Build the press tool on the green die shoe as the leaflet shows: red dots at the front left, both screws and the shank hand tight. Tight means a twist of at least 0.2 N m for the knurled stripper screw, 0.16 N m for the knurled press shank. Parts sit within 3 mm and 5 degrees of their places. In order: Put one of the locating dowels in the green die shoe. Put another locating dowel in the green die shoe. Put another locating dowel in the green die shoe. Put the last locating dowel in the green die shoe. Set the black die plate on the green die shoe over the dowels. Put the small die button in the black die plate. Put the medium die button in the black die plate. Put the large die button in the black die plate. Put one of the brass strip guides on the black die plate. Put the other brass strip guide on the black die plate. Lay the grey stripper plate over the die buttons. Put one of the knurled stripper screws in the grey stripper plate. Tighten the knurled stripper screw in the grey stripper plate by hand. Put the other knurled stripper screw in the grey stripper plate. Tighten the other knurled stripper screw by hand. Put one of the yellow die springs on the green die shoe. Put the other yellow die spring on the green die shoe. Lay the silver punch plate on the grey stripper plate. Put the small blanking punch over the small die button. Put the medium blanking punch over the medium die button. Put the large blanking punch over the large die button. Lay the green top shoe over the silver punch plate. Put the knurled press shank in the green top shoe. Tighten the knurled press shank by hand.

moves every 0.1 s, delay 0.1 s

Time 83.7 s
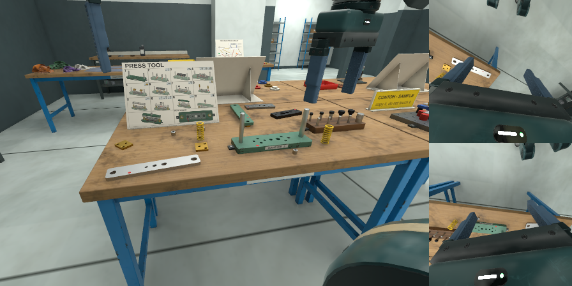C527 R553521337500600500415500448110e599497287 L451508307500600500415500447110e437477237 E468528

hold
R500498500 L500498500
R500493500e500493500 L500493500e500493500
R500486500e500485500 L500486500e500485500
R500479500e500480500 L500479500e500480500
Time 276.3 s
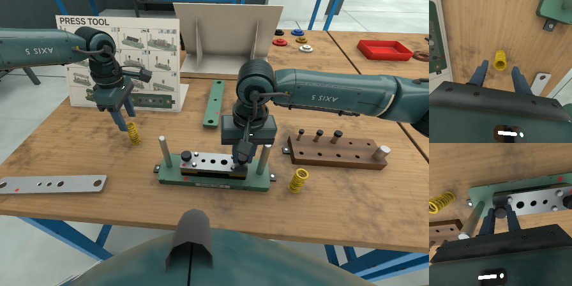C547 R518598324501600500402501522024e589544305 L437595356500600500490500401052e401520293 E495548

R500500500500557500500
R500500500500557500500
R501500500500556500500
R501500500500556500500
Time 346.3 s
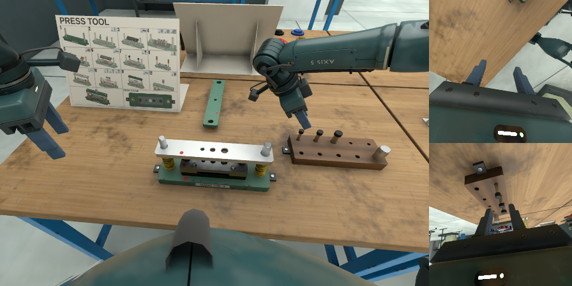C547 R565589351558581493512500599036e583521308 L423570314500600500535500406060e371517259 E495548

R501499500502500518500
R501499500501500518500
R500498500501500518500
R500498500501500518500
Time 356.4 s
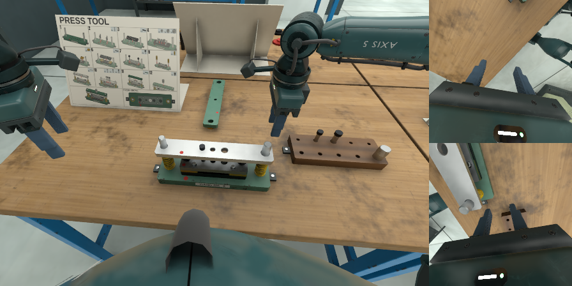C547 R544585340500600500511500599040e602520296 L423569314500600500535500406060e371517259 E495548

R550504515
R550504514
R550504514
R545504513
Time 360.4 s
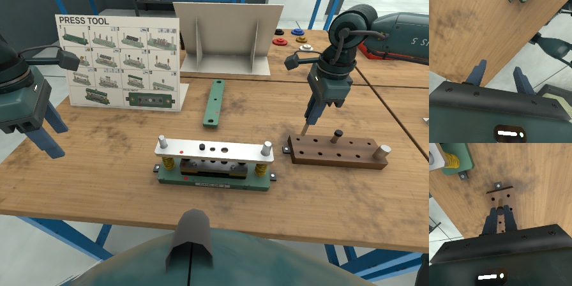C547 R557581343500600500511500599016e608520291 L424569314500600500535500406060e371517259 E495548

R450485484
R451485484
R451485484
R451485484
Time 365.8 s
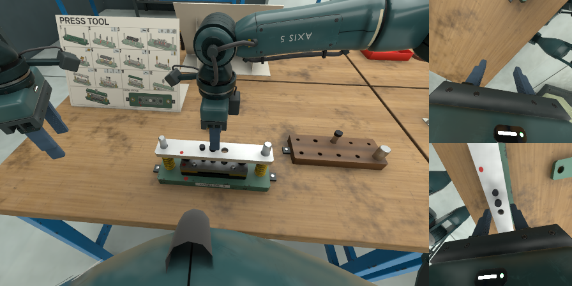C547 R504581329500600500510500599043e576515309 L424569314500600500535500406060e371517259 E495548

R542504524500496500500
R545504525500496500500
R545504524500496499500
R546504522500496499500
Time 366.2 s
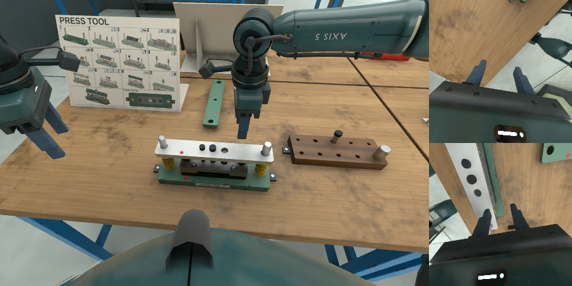C547 R519582337500600500506500600043e586517306 L423569314500600500535500406060e371517259 E495548

R547504520500496500500e527504486
R549504518500496500500e527503484
R550503515500496500500e526504483
R550504511500496499500
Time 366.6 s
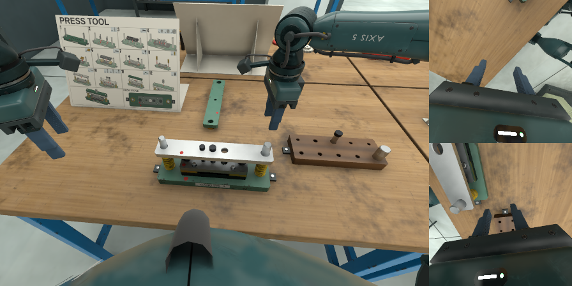C547 R540584346500600500499500600043e597520300 L423569314500600500535500406060e371517259 E495548

R550504508500496499500
R551504505500496500500
R552504502500496500500
R552504501501496500500
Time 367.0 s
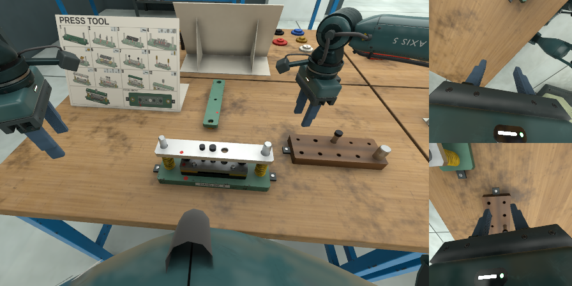C547 R562585348500600499493501600043e608522291 L424569314500600500535500406060e371517259 E495548

R550503500500496500500
R544503500500497500500e514502483
R537504500500497499500
R524510500
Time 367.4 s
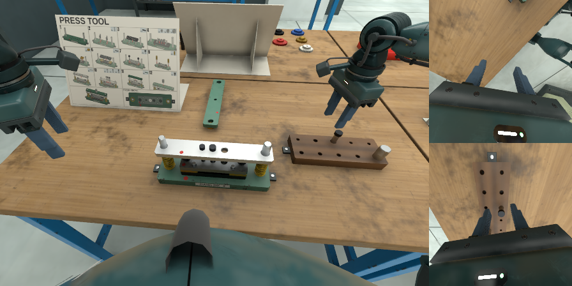C547 R583587348499600500487500599043e617525282 L423569314500600500535500406060e371517259 E495548

R513516500
R505518500
R502515500
R500509500
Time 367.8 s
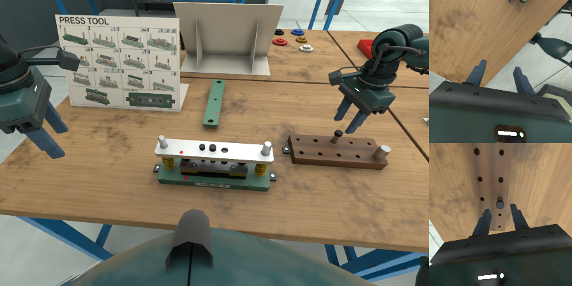C547 R591593348500600499486501599043e618527280 L423569314500600500535500406060e371517259 E495548

hold
hold
hold
hold
R500505500
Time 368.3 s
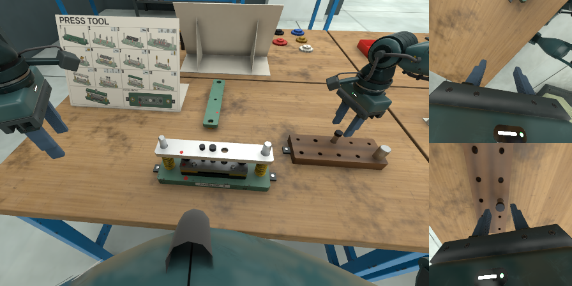C547 R591595348500600500486501599043e618528280 L423569314500600500535500406060e371517259 E495548

R500510499
R500512499500500501500
R500510500
R500506500
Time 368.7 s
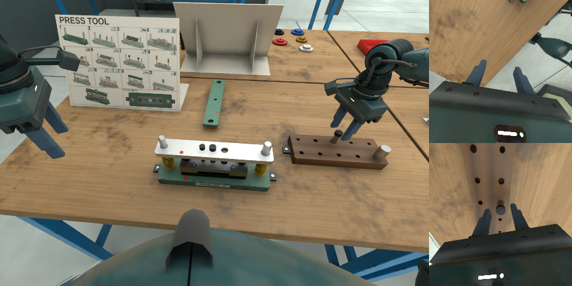C547 R591599347500600500486500599043e618529280 L424569314500600500535500406060e371517259 E495548

hold
hold
R500500500500500500460
R500500500500500500460
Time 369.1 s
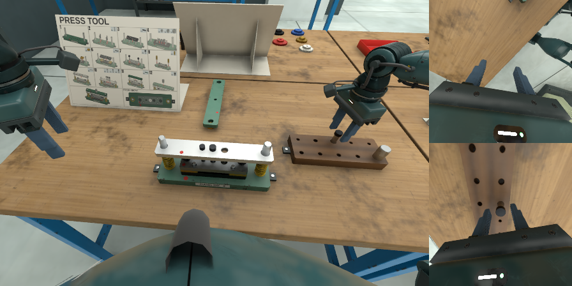C547 R591600347500600500486500599039e618529280 L424569314500600500535500406060e371517259 E495548

R500500500500500500461
hold
hold
hold
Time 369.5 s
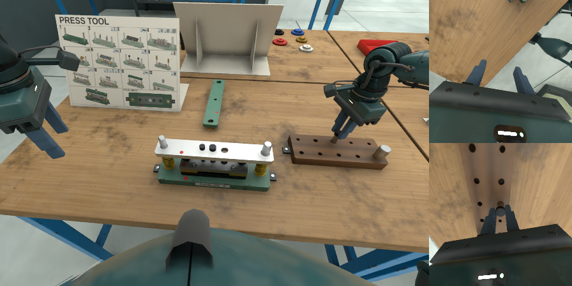C547 R591600347500600500486500599020e618529280 L423569314500600500535500406060e371517259 E495548

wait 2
R500493500
R500486500
R500478501
R499473500
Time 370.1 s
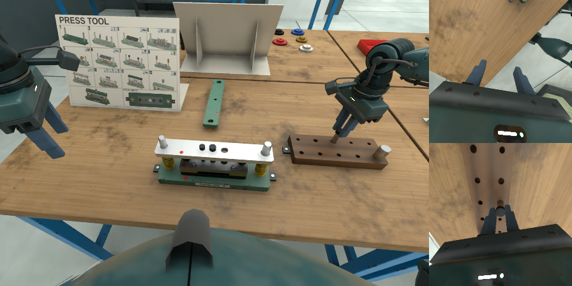C547 R591597347499600500486500599020e618528280 L423569314500600500535500406060e371517259 E495548

R493476498
R485482495
R473486492e496491504
R462487489
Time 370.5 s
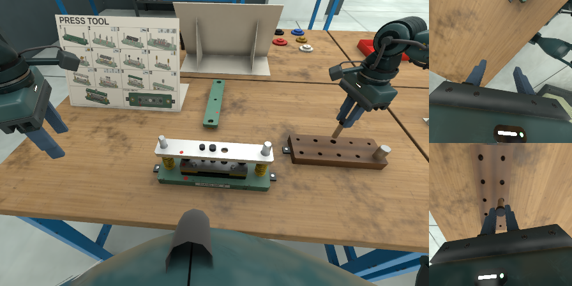C547 R586587346499600500486500599020e618525280 L423569314500600500535500406060e371517259 E495548

R456487487
R453486487
R452486486
R452486486
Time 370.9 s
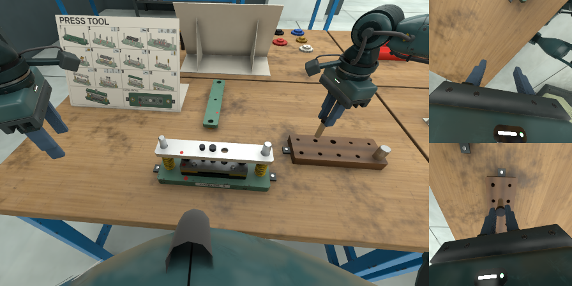C547 R569582342500600500486500599020e615522284 L423569314500600500535500406060e371517259 E495548

R452486486e480486518
R452486486
R452487486500500500500
R452486486
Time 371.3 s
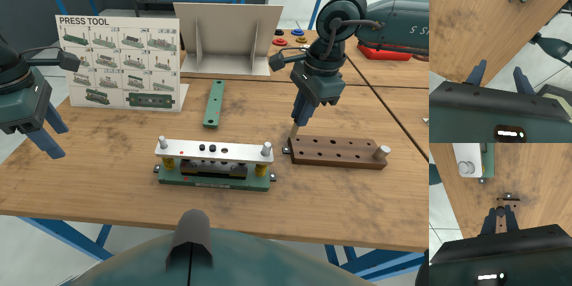C547 R546575336500600500486500599020e604516294 L424570314500600500535500406060e371517259 E495548

R452486486
R452486486e468486517
R453487486e464485516
R454486487
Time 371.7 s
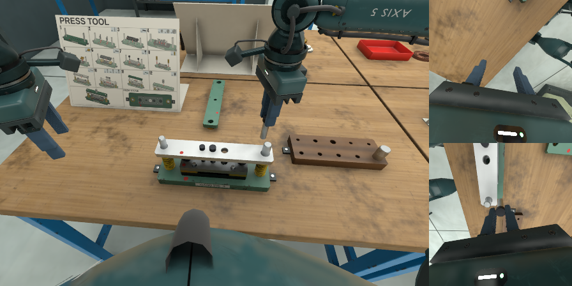C547 R525569330500600500486500599020e590510301 L423569314500600500535500406060e371517259 E495548

R459488489
R467492490
R479502494
R489512497
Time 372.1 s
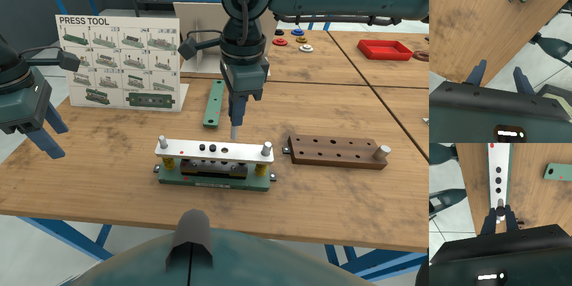C547 R508565326500600500486500599020e579508306 L424569314500600500535500406060e371517259 E495548

R496517499
R499515500
R500508500
hold
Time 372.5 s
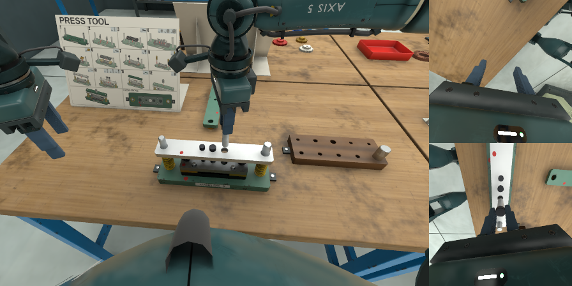C547 R506571326500600500486500599020e578510307 L424569314500600500535500406060e371517259 E495548

hold
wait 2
R500503499
R499506499
R499508500
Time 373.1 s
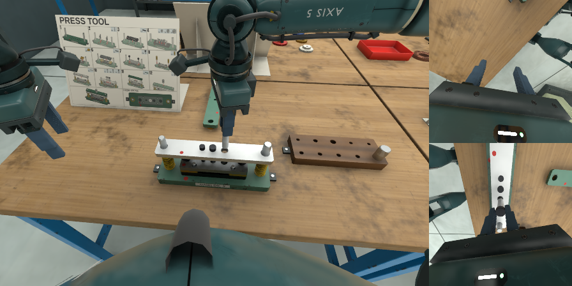C547 R506572326500600500486500599020e578511307 L423569314500600500535500406060e371517259 E495548

R499509500
R500508500
R500507500
hold
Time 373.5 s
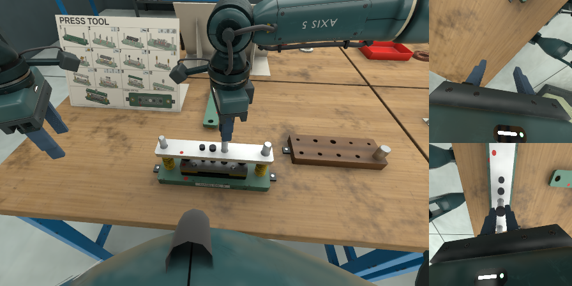C547 R506575326500600500486500599020e577512308 L423569314500600500535500406060e371517259 E495548

hold
hold
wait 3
R499499500
hold
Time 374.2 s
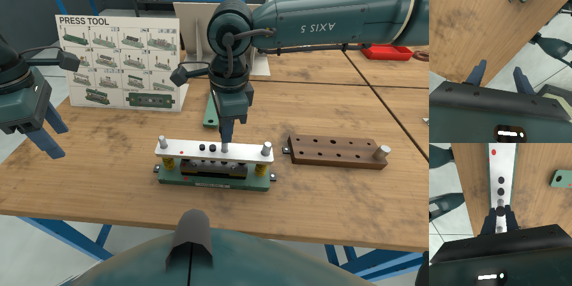C547 R506576326500600500486500599020e577513308 L423569314500600500535500406060e371517259 E495548

hold
R500504500
R500509500
R500514500
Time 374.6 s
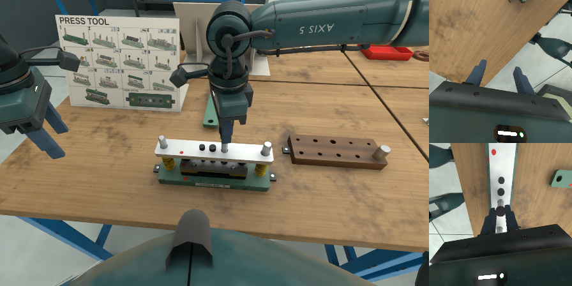C547 R506578326500600500486500599020e577514308 L423569314500600500535500406060e371517259 E495548

R500517500e497505502
R500518500
R499517499
R500514499
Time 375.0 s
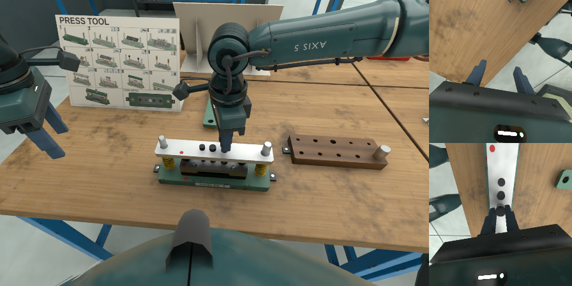C547 R506586326501600500486500599020e576516309 L423569314500600500535500406060e371517259 E495548

R499509500
R499504500
hold
hold
R500501500500499500511
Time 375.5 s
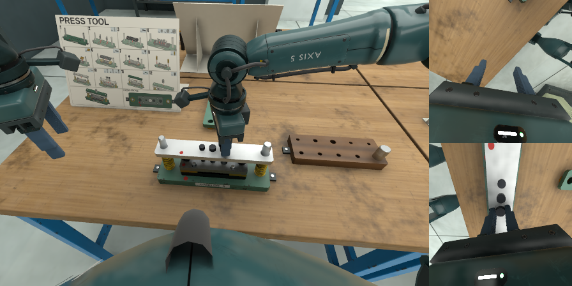C547 R506588326501600500486500599020e576518309 L423569314500600500535500406060e371517259 E495548

hold
R500500500500500500500
hold
hold
R500500500
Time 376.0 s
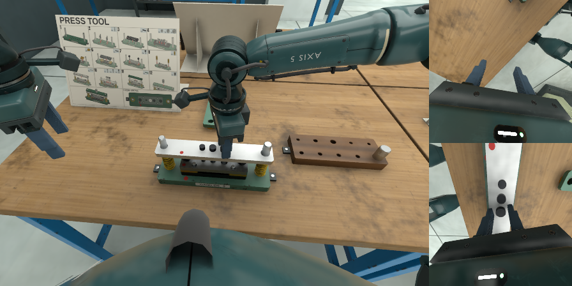C547 R506588326501600500485500599031e576518309 L423569314500600500535500406060e371517259 E495548

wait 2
R500494500
R500488500500500500540
R501482501500500500540
R503481503500498500540
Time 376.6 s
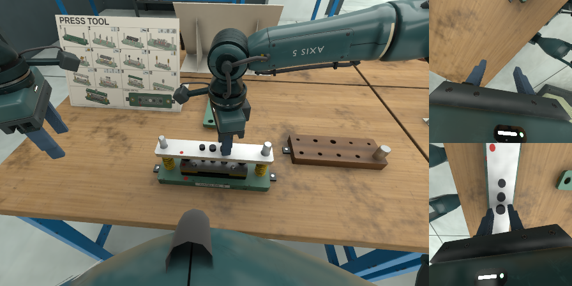C547 R506584326500600500485500599040e577516309 L424569314500600500535500406060e371517259 E495548

R509488510500495500533
R515497517500492500500
R523503524499489500500
R529506530500486500500
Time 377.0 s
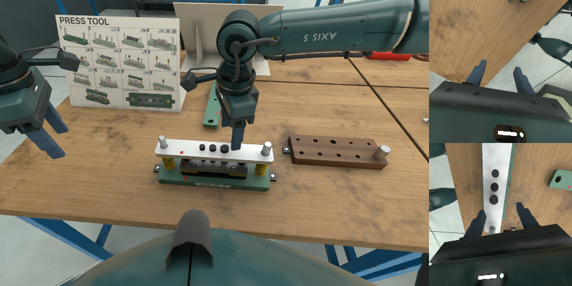C547 R511581331500600500477500597071e580515308 L424569314500600500535500406060e371517259 E495548

R532507534500484500500
R532507534500483500500
R530505532500484500500e511505496
R526505528501486499500
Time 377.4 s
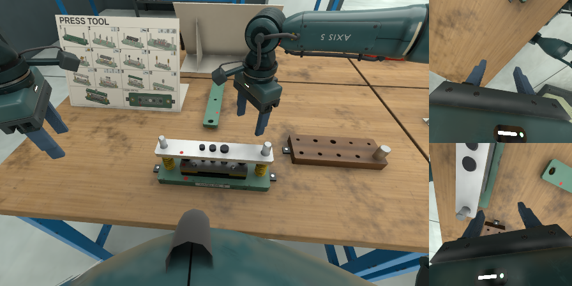C547 R525584345500600499454501589073e587520306 L423569314500600500535500406060e371517259 E495548

R519503520501490499500
R512503512500494500500
R505501506
hold
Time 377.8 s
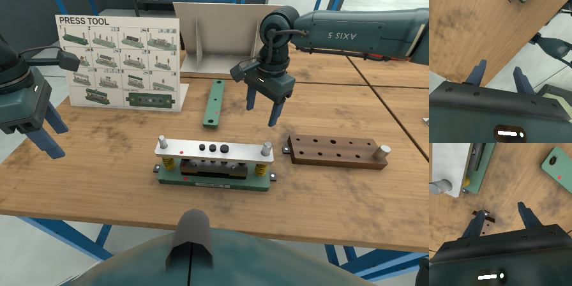C547 R533585352500600499443500582073e589521305 L423569314500600500535500406060e371517259 E495548

hold
hold
B501500504
B505498516
R500500500 B510497533
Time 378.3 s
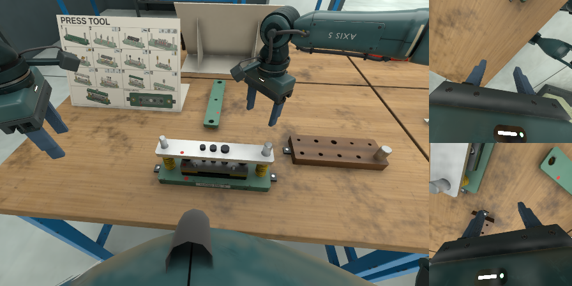C547 R533585352500600500443500582073e589521305 L423569314500600500535500406060e371517260 E495548

B514495549
B517495560
B519494565
B519494565
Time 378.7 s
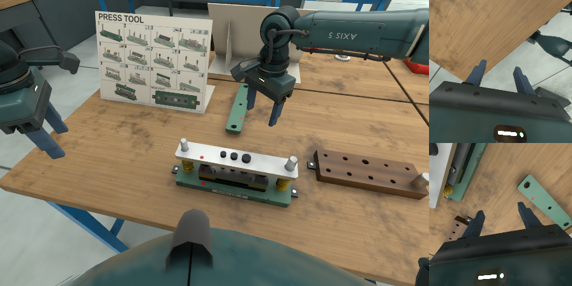C547 R533585352500600500443500582073e589521305 L423569314500600500535500406060e371517259 E495548

B517495561
B514496551
B510497536
B505498518
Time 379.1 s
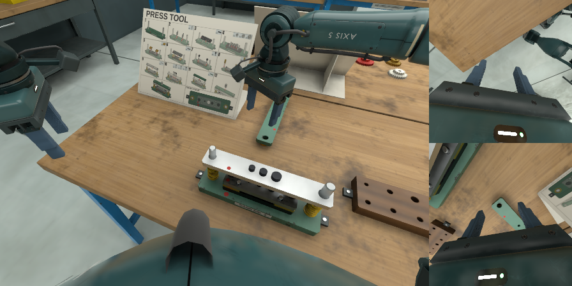C547 R533585352500600500443501582073e589521305 L424569314500600500535500406060e371517259 E495548

hold
hold
hold
hold
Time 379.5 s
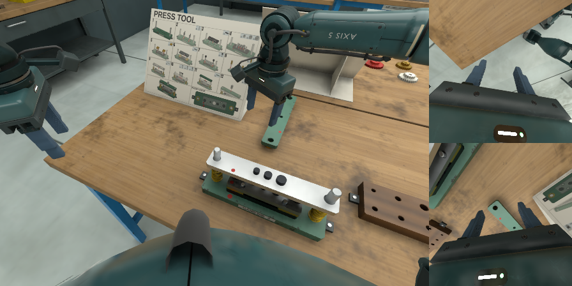C547 R533585352500600500443500582073e589521305 L424569314500600500535500406060e371517259 E495548

R501501501
R505502505500498500500
R511505511500494500500
R520511521500489500500
R529515530500486500500
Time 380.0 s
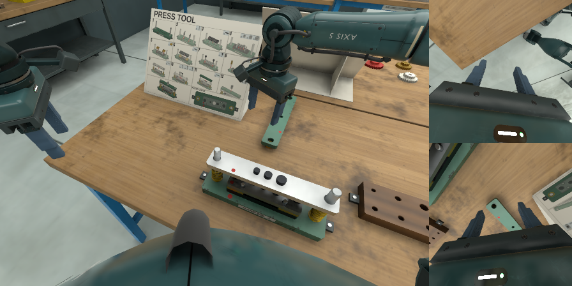C547 R536586355500600500438500579073e589523305 L424569314500600500535500406060e371517259 E495548

R534518536500483500500
R535518537500482500500
R534517535501483500500
R530516531501484500500
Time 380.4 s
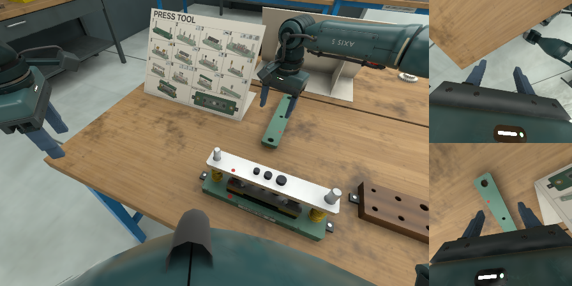C547 R551594370500600499421501561073e587530307 L424569314500600500535500406060e371517259 E495548

R521518523501488500500
R512520514501493500500
R505520506
R501517502
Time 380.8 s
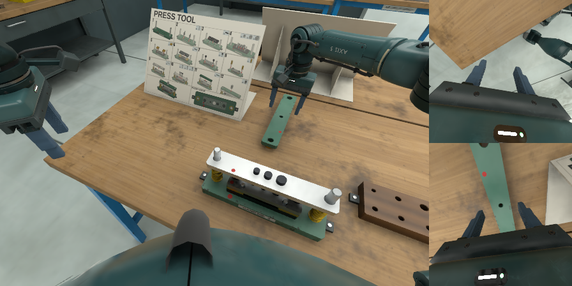C547 R560602378500600500413500548073e583535309 L424569314500600500535500406060e371517259 E495548

R499510501
hold
R500500500
hold
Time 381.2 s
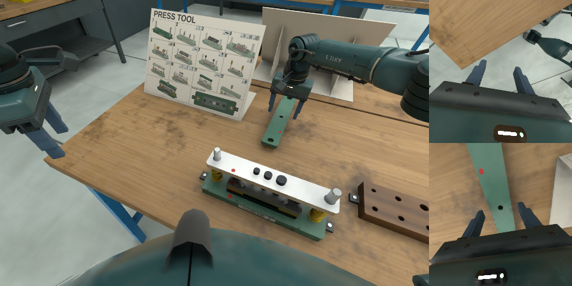C547 R560605379500600500412500548073e583536309 L423569314500600500535500406060e371517259 E495548

hold
hold
R500507499
R500514499499500499500
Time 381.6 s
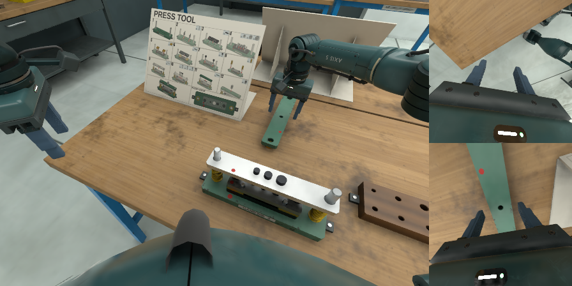C547 R560606378500600501413500548073e583537309 L424569314500600500535500406060e371517259 E495548

R500516499
R499512500
R500507500
hold
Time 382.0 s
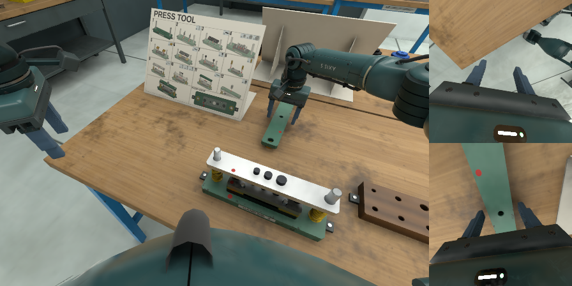C547 R560612378501600500412501548073e581540309 L424569314500600500535500406060e371517259 E495548

hold
R500500500500500500460
R500500500500500500460
R500500500500500500460
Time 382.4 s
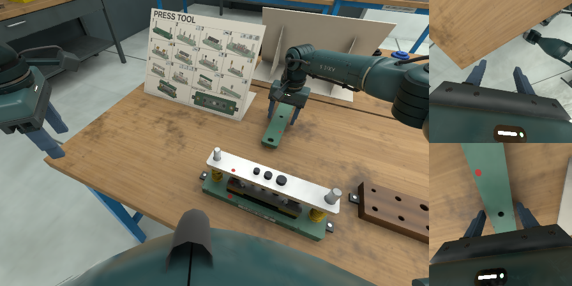C547 R560612378501600500412501548063e581540309 L424569314500600500535500406060e371517259 E495548

R500500500500500500460
R500500500500500500460
R500500500500500500490
R500500500500500500490
R500500500500500500490
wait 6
R501500500
hold
hold
R501494500
R501487499
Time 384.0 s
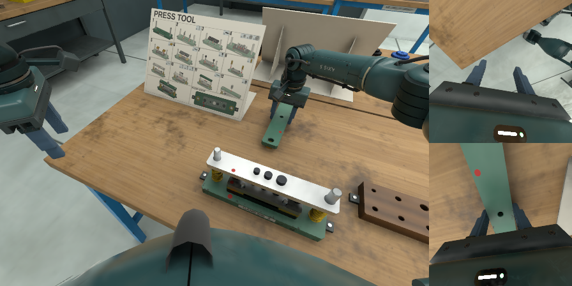C547 R560612378501600500412501548050e581540309 L424569314500600500535500406060e371517259 E495548

R498479497501503501500
R496477493500506500500
R495478487500510500500
R493482481500513500500
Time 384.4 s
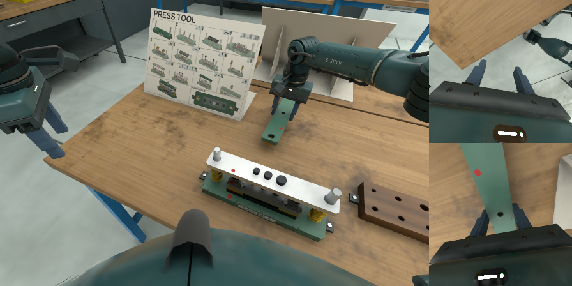C547 R559605376501600500416501554050e586535307 L423569314500600500535500406060e371517259 E495548

R492485478500516500500e517487492
R492485477500517500500e515485492
R492485477500518501500
R491485477500518501500
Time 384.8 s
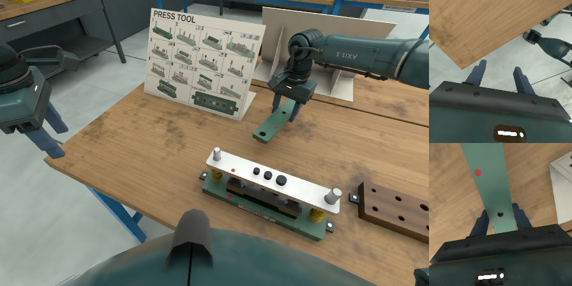C547 R555598367501600500431501573050e593528304 L423569314500600500535500406060e371517259 E495548

R491485477500517500500
R492485477499517500500
R492485477499517500500
R492485477500518500500
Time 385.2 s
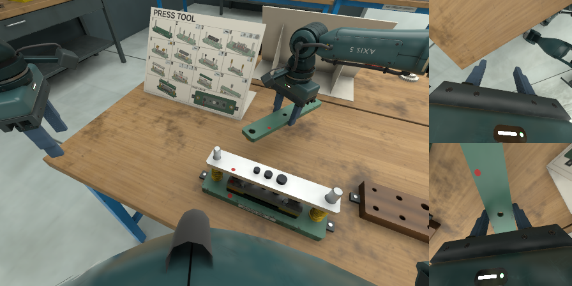C547 R552593358501600500450501587050e597526301 L423568314500600500535500406060e371517259 E495548

R491485476500518500500
R491485477500517500500
R491486477500517500500
R492486477500518500500
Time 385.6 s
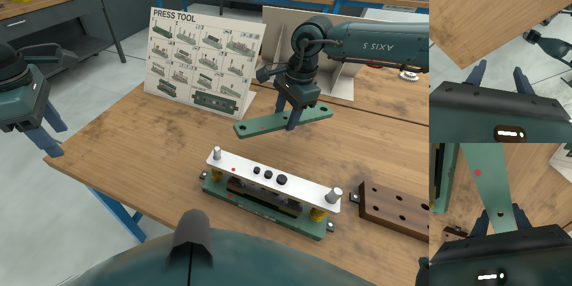C547 R547587347501600500479500598050e601521297 L423569314500600500535500406060e371517259 E495548

R492485477500518501500
R492485477500517501500
R492486477499517500500
R491486477500517500500e502489496
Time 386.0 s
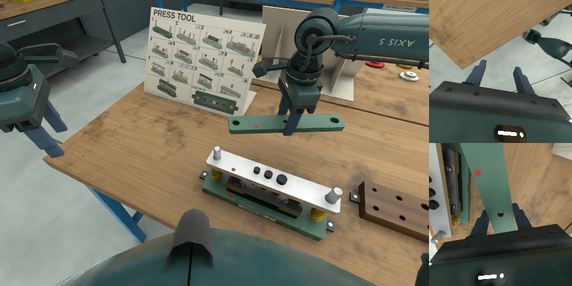C547 R544582339500600500502500600050e603519295 L423569314500600500535500406060e371517259 E495548

R491485477500518500500
R492485477500517500500
R493487478499516500500
R493487481500515500500
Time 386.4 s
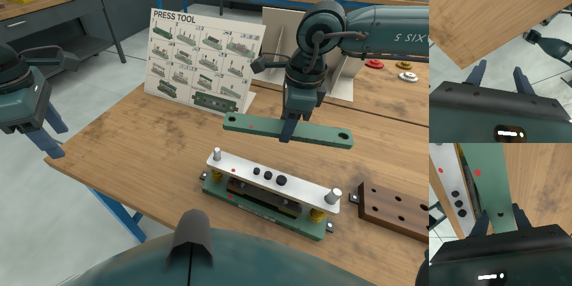C547 R540577328500600500531500595050e605515293 L423569314500600500535500406060e371517259 E495548

R494490486500511500500
R496493491500506500500
R499497495500503500500
hold
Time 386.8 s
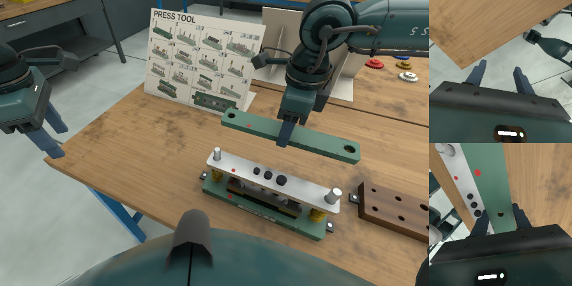C547 R537574322500600499545500589050e605514292 L423569314500600500535500406060e371517259 E495548

R500498500
hold
hold
hold
R497498494
